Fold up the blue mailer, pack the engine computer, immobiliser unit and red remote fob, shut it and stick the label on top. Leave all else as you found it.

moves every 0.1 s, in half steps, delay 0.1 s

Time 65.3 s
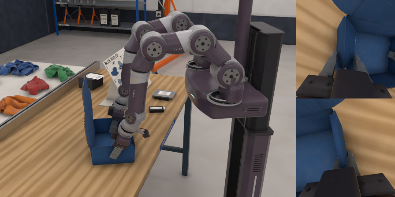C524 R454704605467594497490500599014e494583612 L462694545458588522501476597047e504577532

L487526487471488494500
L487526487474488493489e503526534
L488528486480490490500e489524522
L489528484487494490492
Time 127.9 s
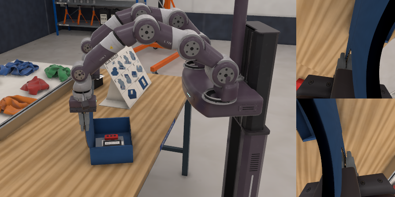C524 R430657614497600499401497490009e492565623 L439656529498600500599502510007e499562533

hold
hold
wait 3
R509498501501514498500 L509498501501484498500
R519498500501532494500 L517498503500466496500
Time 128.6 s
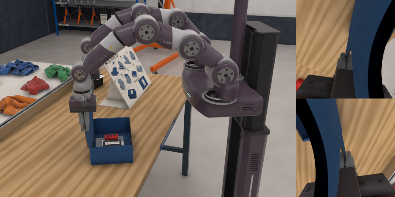C524 R430657614497600500400497491007e492565623 L439656529498600500599502511007e499562533

R527498498501548491500 L525496506499452497500
R531498495501556494500 L527496509500442500500
R533498492502562497500 L529498513501436498500
R535498489501566498500 L531498519500434496500
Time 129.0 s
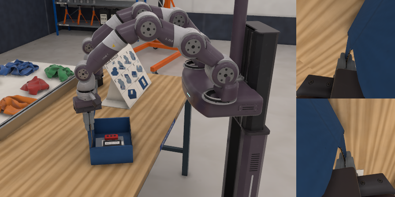C524 R435657614502600500404502527007e493563623 L444656530500600500589500546007e501559534

R533498485502568501500 L529498522500434496500
R529498483502566501500 L525498524500434500500
R527500479502566501500 L522498525499432502500
R526500476499566502500 L520498529499432502500
